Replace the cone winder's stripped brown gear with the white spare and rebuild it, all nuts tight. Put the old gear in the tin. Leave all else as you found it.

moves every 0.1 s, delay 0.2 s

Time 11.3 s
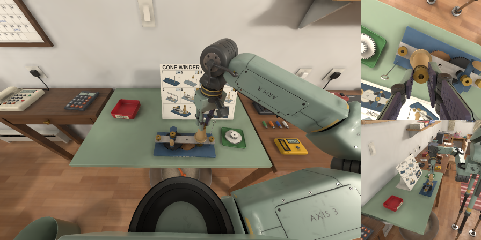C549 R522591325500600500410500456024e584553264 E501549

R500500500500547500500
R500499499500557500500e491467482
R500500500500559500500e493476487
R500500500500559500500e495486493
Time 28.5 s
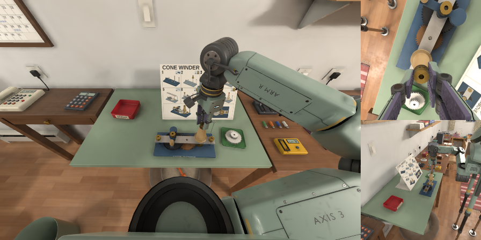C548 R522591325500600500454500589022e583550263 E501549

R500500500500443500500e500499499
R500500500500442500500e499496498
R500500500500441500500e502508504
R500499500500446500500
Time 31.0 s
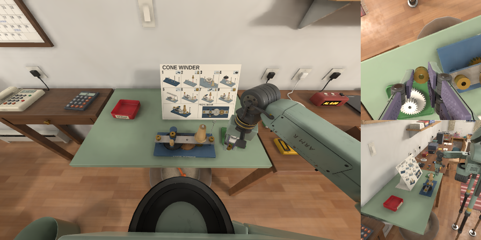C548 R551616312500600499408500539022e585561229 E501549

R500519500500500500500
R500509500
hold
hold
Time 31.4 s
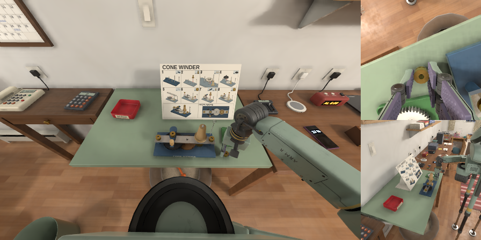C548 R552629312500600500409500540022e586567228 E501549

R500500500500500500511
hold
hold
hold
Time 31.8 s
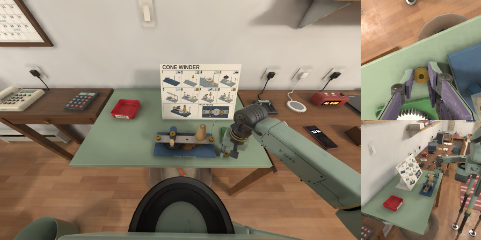C548 R552630312500600500409500540024e586567228 E501549

hold
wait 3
R500488500
R499475500
R497461501500502500500
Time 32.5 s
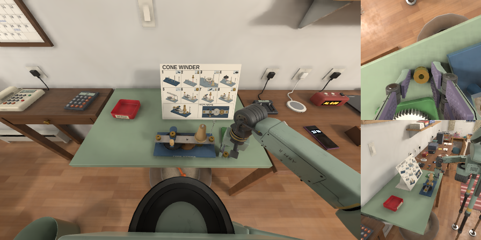C548 R552630312500600500409500540033e586567228 E501549

R494452503500505500503
R489447505500508500500
R484448507500512500506
R478451509500517500500
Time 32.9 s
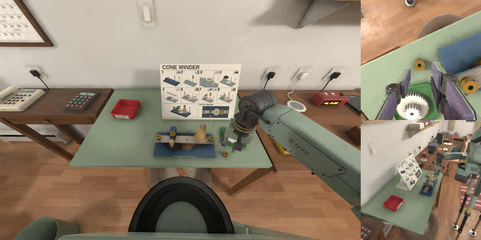C548 R551614313500600500410500544034e585559229 E501549

R473454512500521501504
R468461514499523501500e493472529
R468469514499524500500e496482534
R479483509500516500500e502500527
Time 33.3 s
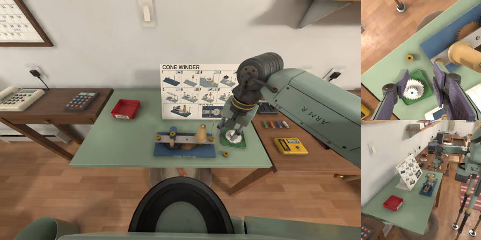C548 R542593316500600501423500563043e582544236 E501549

R492494503e507515517
Re509523513
R494498503500505501505e504512515
R480494509500516500500e495489519
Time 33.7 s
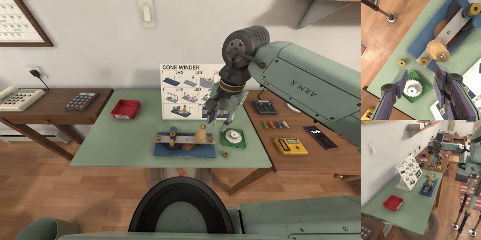C548 R533584320501600500439500579043e582543247 E501549

R472494512500521500506e490479522
R476501510500517500500e494491522
R486508506500511500500e500505518
R493513503500506501500
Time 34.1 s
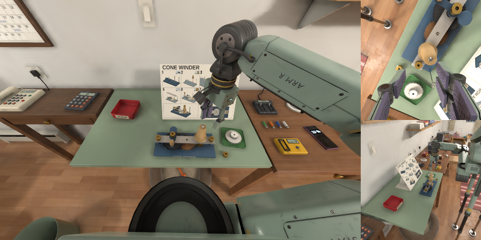C548 R526582323500600500456500590050e581541255 E501549

R497512501
hold
hold
R500500500
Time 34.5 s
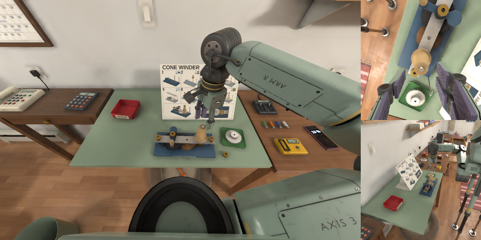C548 R522587325500600500466500594050e582544260 E501549

hold
R500505500
R501513500
R501520500
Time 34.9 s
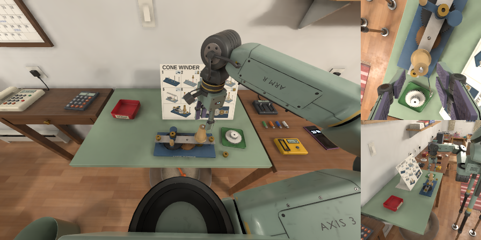C548 R522587325500600500466500594050e582544260 E501549

R500525500
R500527500
R500527500
R500525500
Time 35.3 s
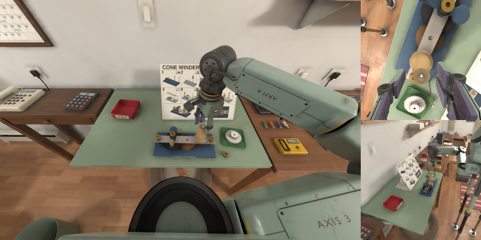C548 R522596325500600500465500594050e583547260 E501549

R500520500
R500512500
R500505500
hold
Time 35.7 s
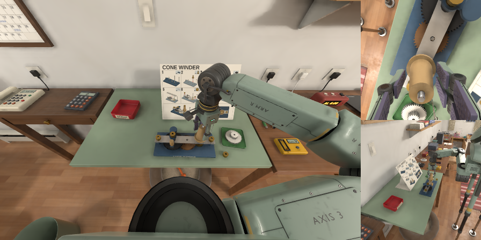C548 R522606325500600500466500594050e584552261 E501549

hold
R500500500500500500476
hold
hold
hold
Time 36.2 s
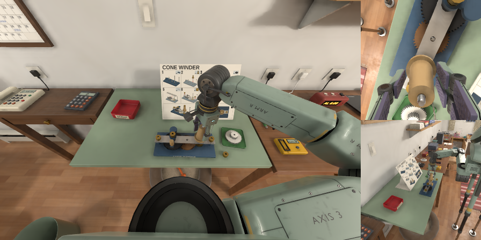C548 R522607325500600500465500594048e585553261 E501549

hold
hold
hold
hold
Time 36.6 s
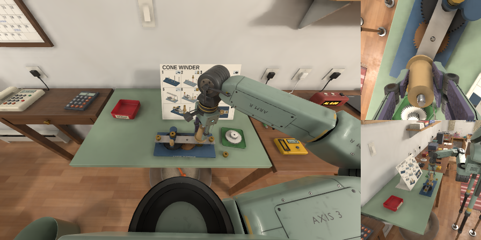C548 R522607325500600500465500594036e585553261 E501549

hold
hold
R500488500
R500476500
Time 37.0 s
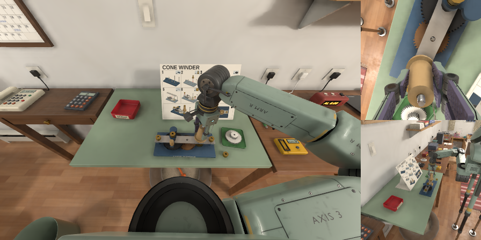C548 R522607325500600500465500594036e585553261 E501549

R500467500
R500465500e494482498
R500465500
R499466500
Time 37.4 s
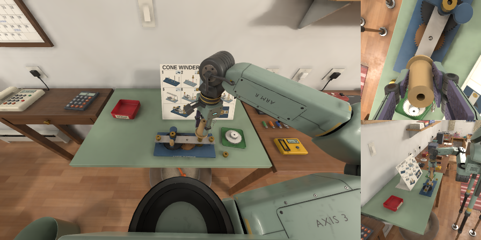C548 R522596325500600500465500594036e584549260 E501549

R496473501500501500500
R491481502500502499500
R478490506500506499500
R464497511500510500500e488491534
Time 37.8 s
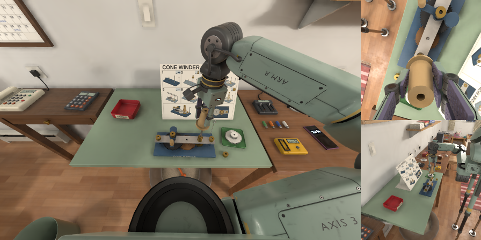C548 R521583326500600500467500594036e581542260 E501549

R451503514500513500500e484496549
R445507516500514501500e480500556
R441509516501515501500e475503559
R440511517501516501500e469506560
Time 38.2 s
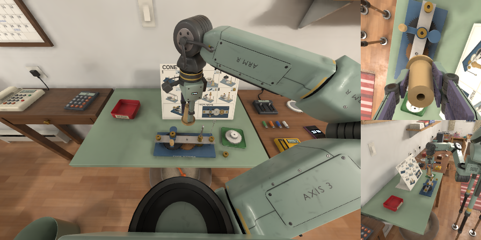C549 R504582330501600500482501598036e575537274 E501549

R441513517500515501500e465506555
R440514517500515501500e460511555
R441516516501515501500e457509548
R441517516501516501500e454514546
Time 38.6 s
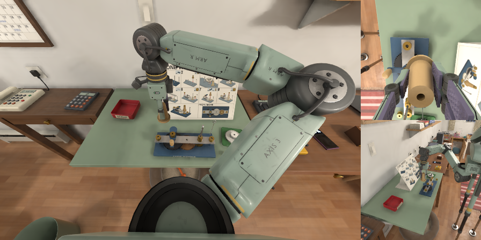C548 R478587338501600499504501600036e562539300 E501549

R443518516501516501500e452511539
R441520517501515501500e449506533
R443520517501515500500e449503526
R444521516501515501500e449504521
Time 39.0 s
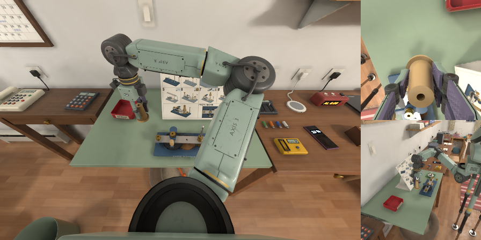C549 R452595345501600499528501596036e542543320 E501549

R444525516501515501500e449507518
R446527516501514501500e449511516
R448531515501513501500
R454533514502512501500
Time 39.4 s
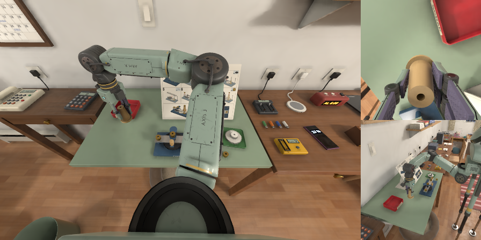C548 R428605352501600499548501588036e518545330 E501549

R467534511501509501500
R481532507501505501500
R492526504501502501500
R498518501
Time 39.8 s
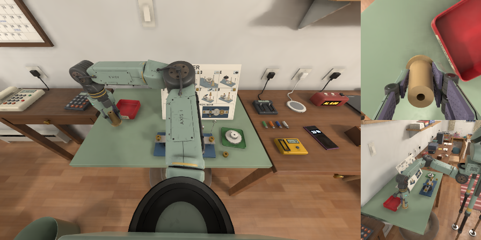C548 R411619357501600499561500579036e499552335 E501549

R501510501
hold
hold
hold
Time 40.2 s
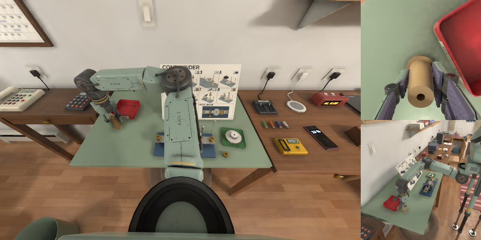C548 R410625358500600500562500579036e497556336 E501549

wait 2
R500500500500501500514
hold
R500500500500500500500
hold
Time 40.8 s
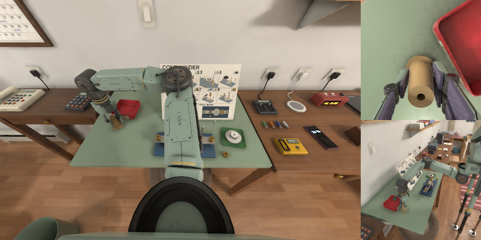C548 R410625358500600500562500578040e497556336 E501549

hold
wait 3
R500488500
R500475500
R500467500
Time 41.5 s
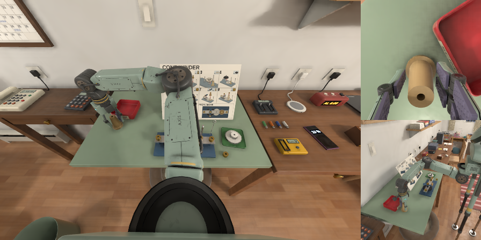C548 R410625358500600500562500578050e497556336 E501549

R501467500
R505472498500502500500
R512479495500505500497
R526483490500510500500
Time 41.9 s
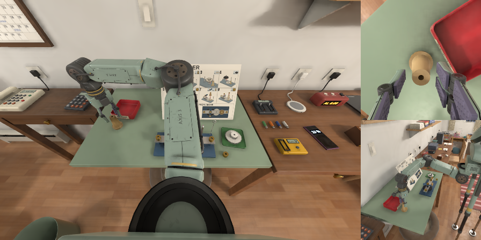C548 R410613358500600500562500578050e497550334 E501549

R540484485500515500495e541497496
R550486482499519500500e550501494
R554489480499521499500e553497488
R557491478499522499500e556503486
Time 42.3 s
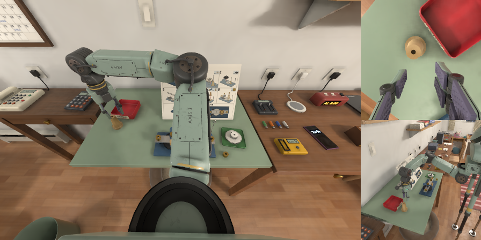C548 R421604353499600501573500568045e509546332 E501549

R556492479499521500495e554504482
R557494480499522500500e555499475
R557495479499522499495
R557496478499522499500
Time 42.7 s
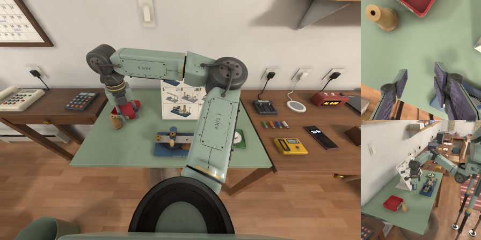C548 R444600344499600501591500542041e533546326 E501549

R557498478499522499500
R556500480499521500500
R554501480499521500497
R546504483499518499500
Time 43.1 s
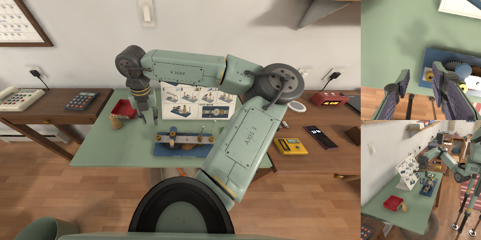C548 R469598335500600501599500511037e556544310 E501549

R534506487499513499500e524508470
R519510493499507499500
R508511497499503500500
R502508499
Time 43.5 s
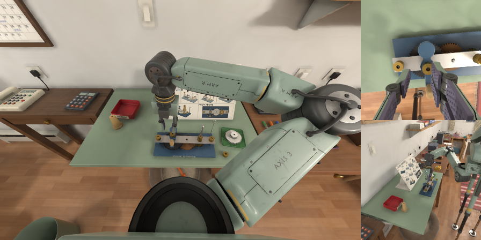C548 R488599327500600501599500485034e571546292 E501549

hold
hold
hold
R500507501
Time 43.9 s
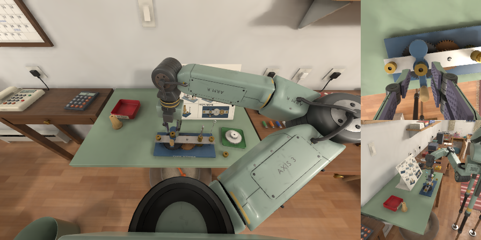C548 R490603326500600500598500482034e573548290 E501549

R500514501
R500516500
R500512500
R500507500
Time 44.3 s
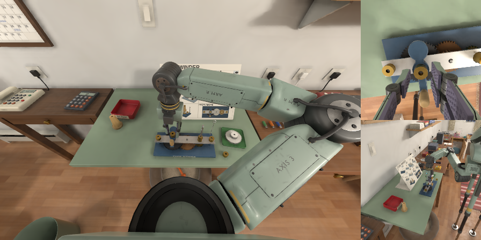C548 R490606327500600500598500482034e573549291 E501549

hold
hold
R500500500500500500478
hold
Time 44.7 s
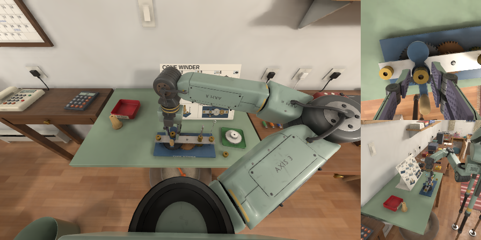C548 R490609327500600500598500482034e573550291 E501549

hold
hold
hold
hold
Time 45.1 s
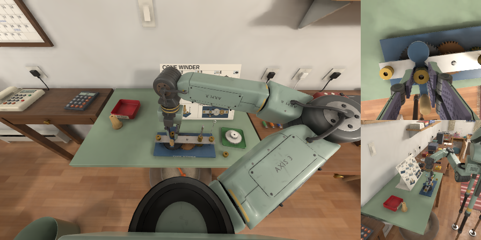C548 R490609327500600500598500483023e573550291 E501549

hold
hold
hold
hold
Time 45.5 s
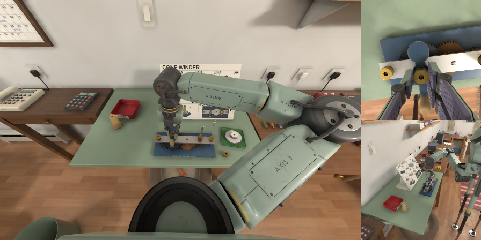C548 R490609327500600500598500483022e573551291 E501549

R501500500500477499500
R501500500500453499500
R501499500500443499500
R501499500500443500500
